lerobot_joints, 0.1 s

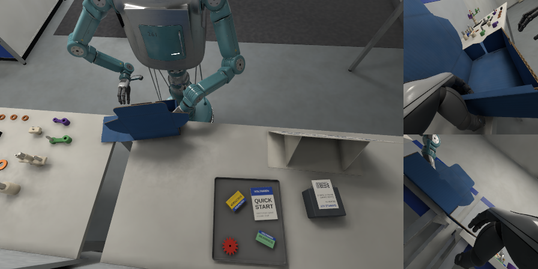R joints 26 51 -115 98 -84 -98 136, 292 -256 805, 82 7 -56, 56 5 83, 63, tips 15 8 124, 21 86 126, 4 86 126. L joints 27 23 -39 102 40 -65 -4, 447 62 846, -5 -9 -99, -68 73 -3, 52, tips 15 -14 124, 21 -80 126, 4 -82 125. Torso joints 351. Base. Camera 965 272 1791, -44 -7 -90, -7 100 -5
{"right_j1.pos": 25.9, "right_j2.pos": 50.7, "right_j3.pos": -114.7, "right_j4.pos": 97.6, "right_j5.pos": -83.9, "right_j6.pos": -98.5, "right_j7.pos": 136.1, "right_grip.pos": 66, "right_thumb_x.pos": 14.8, "right_thumb_y.pos": 7.5, "right_thumb_z.pos": 124.4, "right_index_x.pos": 21.3, "right_index_y.pos": 85.8, "right_index_z.pos": 125.9, "right_middle_x.pos": 4.2, "right_middle_y.pos": 85.7, "right_middle_z.pos": 125.5, "left_j1.pos": 27.2, "left_j2.pos": 22.7, "left_j3.pos": -39.4, "left_j4.pos": 101.6, "left_j5.pos": 40.1, "left_j6.pos": -64.9, "left_j7.pos": -3.9, "left_grip.pos": 55, "left_thumb_x.pos": 15.3, "left_thumb_y.pos": -13.8, "left_thumb_z.pos": 124.5, "left_index_x.pos": 20.6, "left_index_y.pos": -80.4, "left_index_z.pos": 125.6, "left_middle_x.pos": 3.9, "left_middle_y.pos": -82.1, "left_middle_z.pos": 125.4, "t1.pos": 351.2, "forward.pos": 0.0, "left.pos": 0.0, "turn_left.pos": 0.0}

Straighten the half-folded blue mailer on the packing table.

{"right_j1.pos": 25.9, "right_j2.pos": 50.7, "right_j3.pos": -114.7, "right_j4.pos": 97.5, "right_j5.pos": -83.9, "right_j6.pos": -98.4, "right_j7.pos": 136.1, "right_grip.pos": 66, "right_thumb_x.pos": 14.9, "right_thumb_y.pos": 7.6, "right_thumb_z.pos": 124.4, "right_index_x.pos": 21.3, "right_index_y.pos": 85.7, "right_index_z.pos": 125.9, "right_middle_x.pos": 4.3, "right_middle_y.pos": 86.1, "right_middle_z.pos": 125.2, "left_j1.pos": 29.0, "left_j2.pos": 24.4, "left_j3.pos": -41.9, "left_j4.pos": 102.4, "left_j5.pos": 42.1, "left_j6.pos": -64.4, "left_j7.pos": -10.9, "left_grip.pos": 46, "left_thumb_x.pos": 15.2, "left_thumb_y.pos": -16.7, "left_thumb_z.pos": 123.9, "left_index_x.pos": 20.7, "left_index_y.pos": -77.4, "left_index_z.pos": 125.3, "left_middle_x.pos": 3.8, "left_middle_y.pos": -78.9, "left_middle_z.pos": 124.7, "t1.pos": 351.5, "forward.pos": -0.1, "left.pos": 0.0, "turn_left.pos": 0.0}
